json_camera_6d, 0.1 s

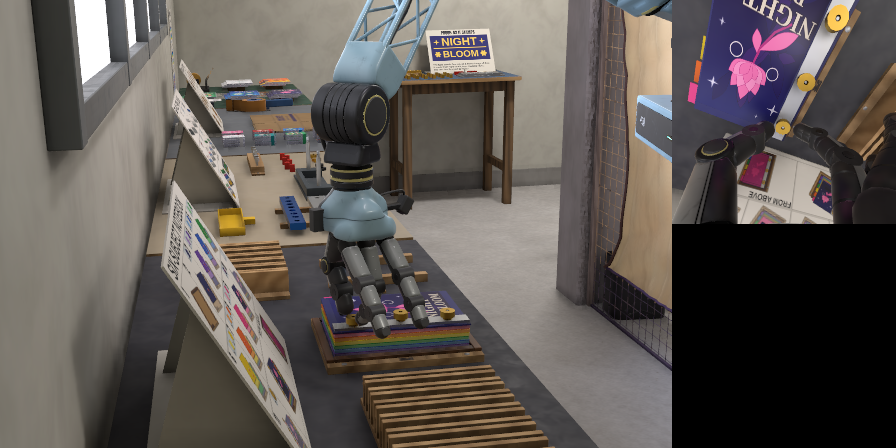R 26 117 1267, 2 97 26, 49 21 -85, 25, tips 0 -25 176, 30 124 157, 0 23 178, -30 124 157. Camera 526, -2 -97 -26
{"arm": {"position": [0.026, 0.117, 1.267], "rotation": [0.872, -0.144, 0.467, 0.488, 0.214, -0.846], "gripper": 0.025, "thumb": [0.000, -0.025, 0.176], "index": [0.030, 0.124, 0.157], "middle": [0.000, 0.023, 0.178], "ring": [-0.030, 0.124, 0.157]}}

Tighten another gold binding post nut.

{"arm": {"position": [0.025, 0.119, 1.268], "rotation": [0.577, -0.220, 0.786, 0.816, 0.123, -0.565], "gripper": 0.025, "thumb": [0.000, -0.025, 0.175], "index": [0.030, 0.124, 0.157], "middle": [0.000, 0.023, 0.178], "ring": [-0.030, 0.124, 0.157]}}
